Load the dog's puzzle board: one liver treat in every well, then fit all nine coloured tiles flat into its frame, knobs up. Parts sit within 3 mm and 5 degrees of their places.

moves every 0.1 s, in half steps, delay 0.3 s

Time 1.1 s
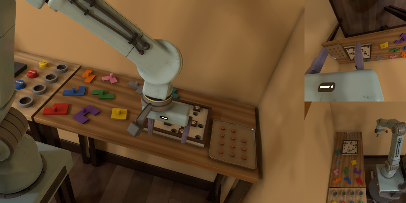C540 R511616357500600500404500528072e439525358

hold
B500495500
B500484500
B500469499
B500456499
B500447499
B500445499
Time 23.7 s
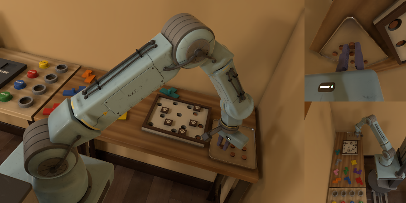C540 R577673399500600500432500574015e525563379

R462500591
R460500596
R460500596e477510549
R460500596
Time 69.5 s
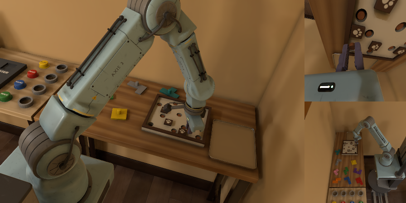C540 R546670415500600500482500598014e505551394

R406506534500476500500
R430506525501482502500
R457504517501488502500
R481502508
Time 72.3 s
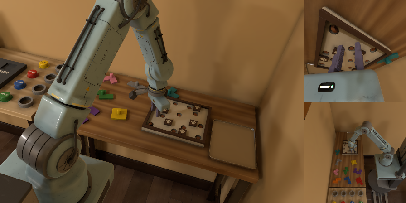C540 R518672441500600500453500588028e488550407

R537500597
R537502595500502500500
R536502592
R533502584
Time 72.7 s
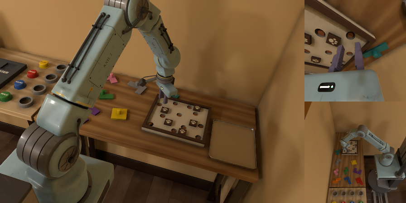C540 R526672462500600500453500588028e489560417

R525502562
R515502537
R507500517
R504500505
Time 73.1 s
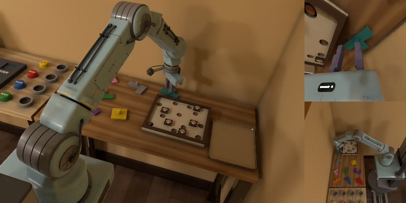C540 R533672481500600500453500588027e492573426

hold
hold
hold
R500496500
R500494500
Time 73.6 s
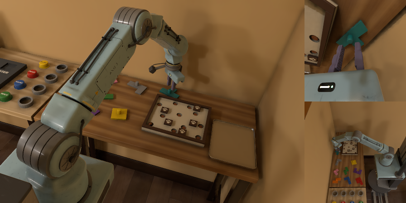C540 R534672484500600500453500588028e493578428

R499496496500500500488
R493498483
R488498466
R476498434
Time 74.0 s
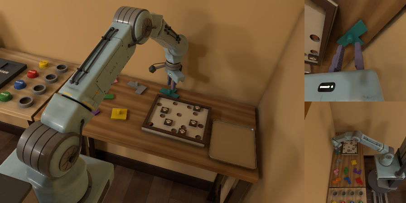C540 R534671484500600500453500588028e493577428

R464500406
R459498391
R458500387498500499500
R457500383
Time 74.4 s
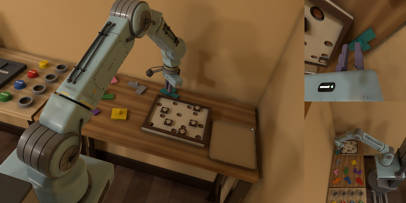C540 R532671476500600500453500588016e491571424

R457500383
R460500387
R464500400
R472502427
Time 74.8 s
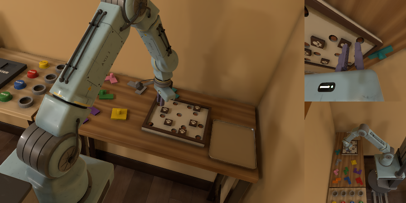C540 R521671449501600500454500589016e488556414

R484506455
R494508479
R498508494
R500508500499498498500
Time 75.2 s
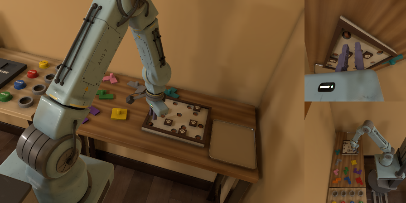C540 R515672430500600500454500589016e487547404

R501508502
hold
hold
R500500500
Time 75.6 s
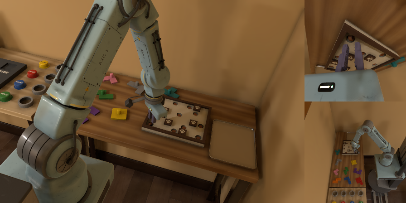C540 R514673429501600499453501588016e488548404

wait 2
R502504499
R502508499
R502512499
R500512500
R500510500
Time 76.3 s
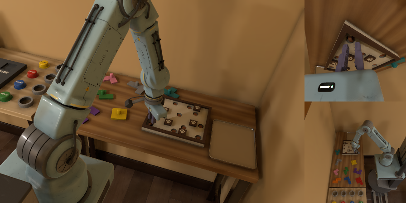C540 R514674429501600499453501588016e488548405

R500508500
R500506500
R500504500500500500497
R499502496
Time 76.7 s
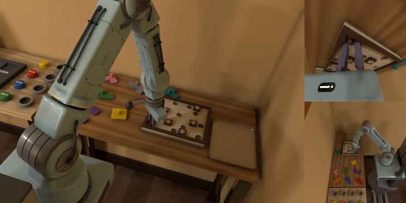C540 R514676429501600499453501588016e490550406

R498500492
hold
hold
R498500501500500500496
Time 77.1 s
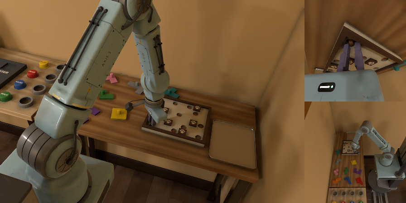C540 R514677428501600499453501588013e490551406

hold
R500500500501500502497
R500496500
R500492500
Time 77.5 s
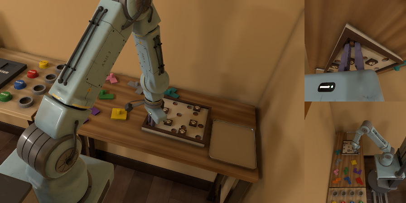C540 R514677428501600499453501588010e490550406

R500486500
R500482500
R500482500
R502484499
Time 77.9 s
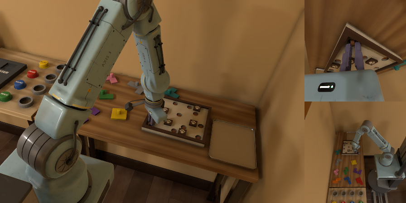C540 R514676428500600500453501588008e491550405

R504492507
R509498516
R514502527
R520502532
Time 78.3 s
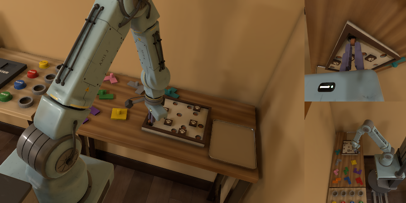C540 R514673428500600500453501588008e489547403

R517500528
R513500521
hold
hold
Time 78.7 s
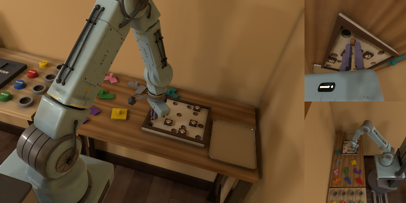C540 R517673433500600499453501588008e489549405

R500500500
hold
hold
R500504500
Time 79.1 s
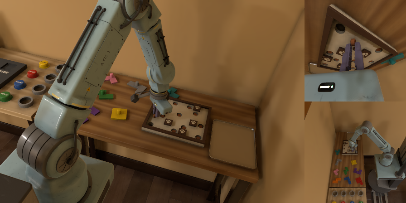C540 R519673435500600500453501588008e489550407

R500506500
R500506500
R500504500
hold
R500500500499500498519
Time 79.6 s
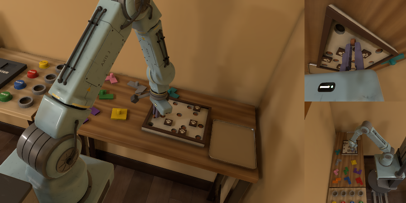C540 R519674435500600500453501588008e490551407

hold
R500500500500500500500
hold
hold
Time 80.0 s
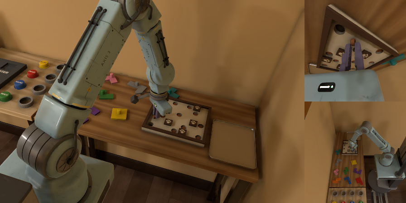C540 R519674435501600499453501588013e490551407

R501498498
R503498495
R504498493
R504498493
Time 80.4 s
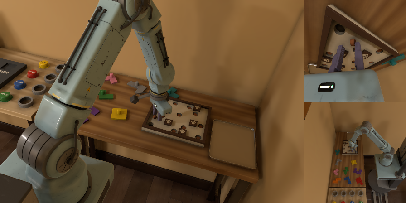C540 R519674435501600499453501588027e490551407

R503498491
R504498493
R501496496
R498494499
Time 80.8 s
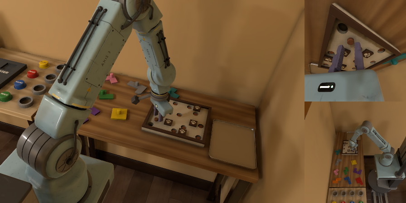C540 R520673434501600499453501588027e490550406

R492494500
R490494501
hold
hold
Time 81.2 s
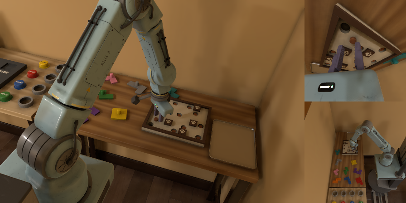C540 R520672433501600499453501588027e490550405

hold
R499510502
R497520505
R499522504
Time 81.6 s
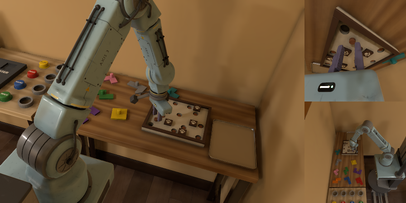C540 R518672433501600499453501588027e489549405

R501516502
R500508500
hold
hold
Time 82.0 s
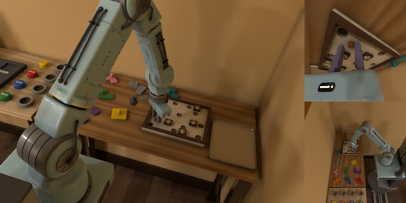C540 R518675434501600499453501588027e490551407

R500500500500500500487
hold
hold
hold
R500500500500500500497
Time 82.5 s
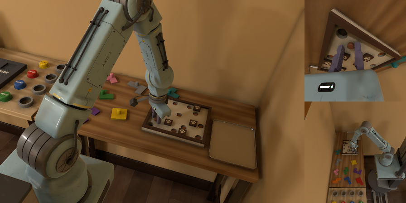C540 R518676434501600499453501588025e491552408

hold
hold
R500498500
R500494500
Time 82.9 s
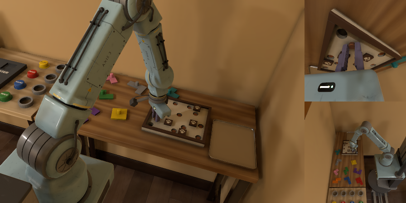C540 R518676434501600499453501588016e491552408

R498492499
R494492493
R487494485
R480498477
R478500475
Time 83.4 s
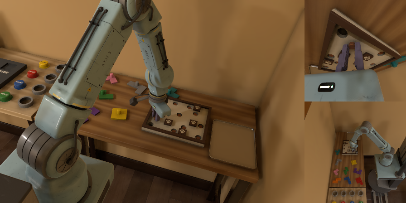C540 R518675434501600499453501588015e490551407

R482502480
R490504488
R496504495
R497504497
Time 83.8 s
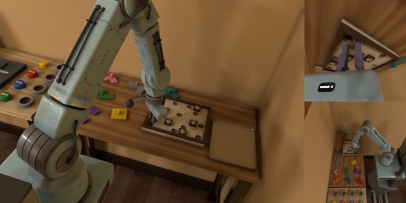C540 R514675429501600499453501588015e489549405

hold
R500500500
hold
hold
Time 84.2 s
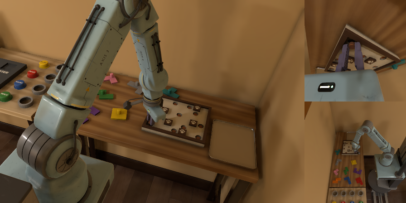C540 R513675428501600499453501588015e489549405

hold
hold
R501500498
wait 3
R500500500500500500503
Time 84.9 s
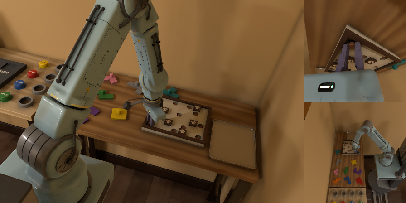C540 R513675427501600499453501588015e489549405

hold
R500500500500500500505
hold
hold
R498494501
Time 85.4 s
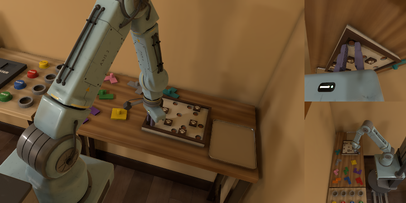C540 R513675427501600499453501588020e489549405

R499486504500500500506
R505484515
R511486530
R520492554
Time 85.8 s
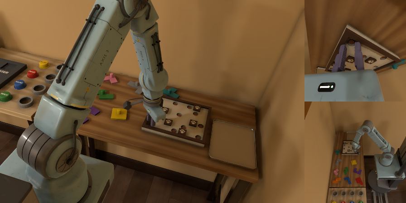C540 R513674427501600499453501588024e489548405

R529496577
R536500592
R537500595
R537500597501500502500e515544537
